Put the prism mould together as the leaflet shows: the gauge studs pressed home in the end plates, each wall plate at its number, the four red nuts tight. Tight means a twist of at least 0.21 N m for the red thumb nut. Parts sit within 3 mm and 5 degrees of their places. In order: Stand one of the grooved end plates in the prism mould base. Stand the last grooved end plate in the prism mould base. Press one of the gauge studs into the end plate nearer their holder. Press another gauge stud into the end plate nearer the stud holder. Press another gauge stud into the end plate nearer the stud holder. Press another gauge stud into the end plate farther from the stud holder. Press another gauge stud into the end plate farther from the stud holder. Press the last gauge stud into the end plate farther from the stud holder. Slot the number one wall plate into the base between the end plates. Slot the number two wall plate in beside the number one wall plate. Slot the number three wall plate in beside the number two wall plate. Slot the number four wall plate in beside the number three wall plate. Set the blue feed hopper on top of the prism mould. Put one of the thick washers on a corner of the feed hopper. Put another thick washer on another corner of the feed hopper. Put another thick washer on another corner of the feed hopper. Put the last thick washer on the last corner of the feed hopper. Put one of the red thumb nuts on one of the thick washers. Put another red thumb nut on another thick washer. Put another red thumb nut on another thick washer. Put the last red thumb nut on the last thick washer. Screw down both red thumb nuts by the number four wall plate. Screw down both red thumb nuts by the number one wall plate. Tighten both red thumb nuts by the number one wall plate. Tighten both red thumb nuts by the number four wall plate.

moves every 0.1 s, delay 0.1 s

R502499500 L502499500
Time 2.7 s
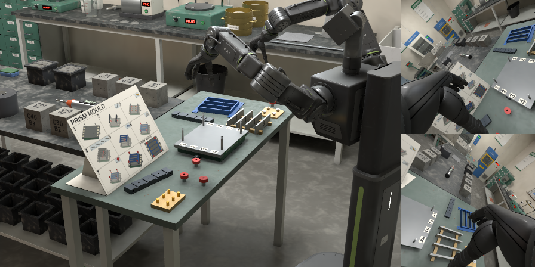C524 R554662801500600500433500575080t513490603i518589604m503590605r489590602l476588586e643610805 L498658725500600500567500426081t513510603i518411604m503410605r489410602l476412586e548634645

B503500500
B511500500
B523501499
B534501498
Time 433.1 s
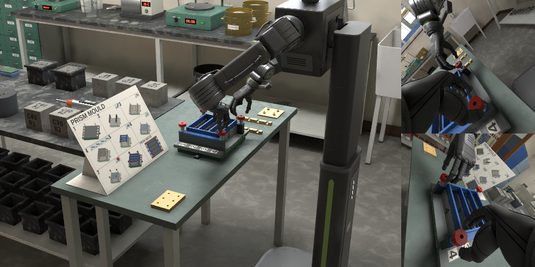C524 R539717792500600500403500477040t507514603i521565605m505568605r492533552l482533546e620661844 L517717752500600500452500412040t518485604i519432606m504435605r492467551l483468547e502648664

R515481524500498500500t504485501i500515501m500515500r500500502l500500501 L491484480500488500500t496515500i500485500m500486500l500500501
R520474534i500510500m500510500l500500501 L486480473500484500500t498512500i500490500m500488500l500500501
R525469542500498500500m500504500r500500502l500500501 L483476467500480500500i500496500r500500502l500500501
R527466546500498500500l500500501 L481474463500478500500t499503500l500500501
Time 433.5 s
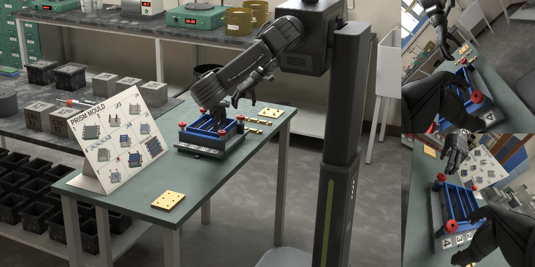C524 R545709803500600500403500476069t512499605i520580605m505582605r492533554l482533548e627649851 L512711744500600500468500405069t513501605i520419606m505420605r492466554l483468548e504642653

R527467547500497500500m500499500l500500501 L480473461500477500500l500500501
R524469543l501500501 L480473461500477500500
R519476533500498500500l501500501 L481474463500478500500l500500501
R513483523r500500501 L483477467500480500500
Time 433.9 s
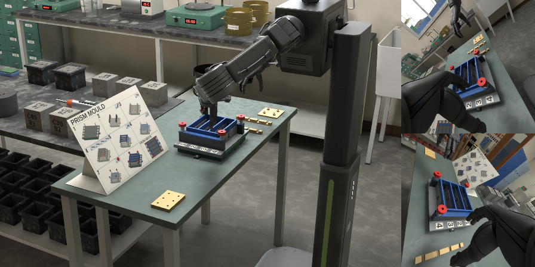C524 R552700816500600501404500473070t512498605i520580605m505581605r492533555l482533549e636633855 L506703733499600500490500400071t513502605i520419606m505419605r492466556l482468549e509634643

R508490512l500500501 L487482474500484500500
L491487481500489500500
L495492489
L498496495
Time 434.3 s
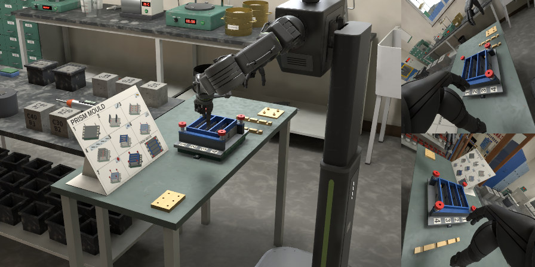C524 R555696820500600500404500472070t512498605i520580605m505581605r492533556l482533550e640625856 L502697724500600500509500400071t513502605i520419606m505419605r492466556l482468550e514624634

R501500500
hold
hold
hold
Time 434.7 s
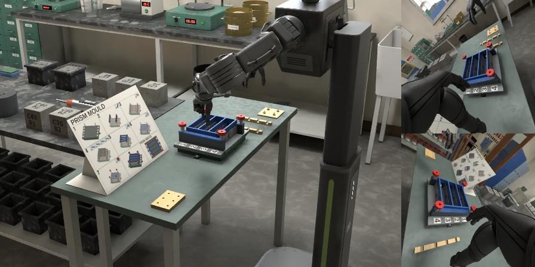C524 R555696820500600500404500472070t512498605i520580605m505581605r492533556l482533550e640625856 L501696724500600500509500400071t513502605i520419606m505419605r492466556l482468550e515623634

hold
hold
hold
hold
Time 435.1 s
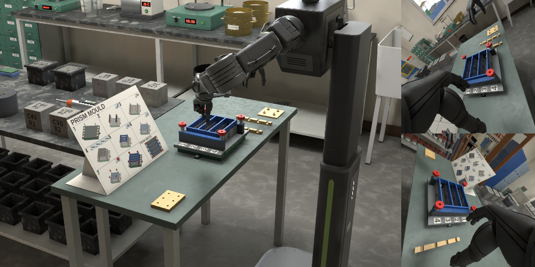C524 R555696820500600500404500472070t512498605i520580605m505581605r492533556l482533550e640625856 L501696724500600500509500400071t513502605i520419606m505419605r492466556l482468550e515623634

done
